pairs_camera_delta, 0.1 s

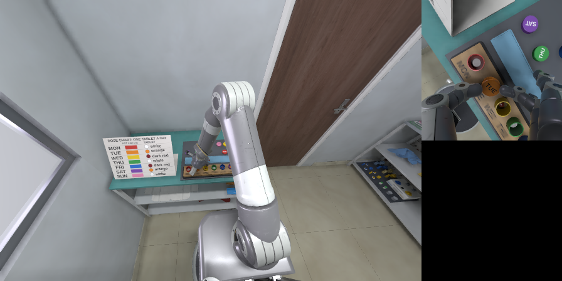R -94 185 978, -20 51 84, 49 -69 53, 32, tips 0 -30 159, 30 94 176, 0 25 161, -30 96 176. Base. Camera 920, 0 -65 -76

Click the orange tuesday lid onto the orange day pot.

position x=-1 y=+4 z=+5 rotation rx=-3.0 ry=+4.6 rz=-3.9 grip=-15 thumb thumb_x=+0 thumb_y=+13 thumb_z=-6 index index_x=+0 index_y=+0 index_z=+0 middle middle_x=+0 middle_y=-20 middle_z=-10 ring ring_x=+0 ring_y=+1 ring_z=+0 | base forward=+0 left=+0 turn_left=+0.0
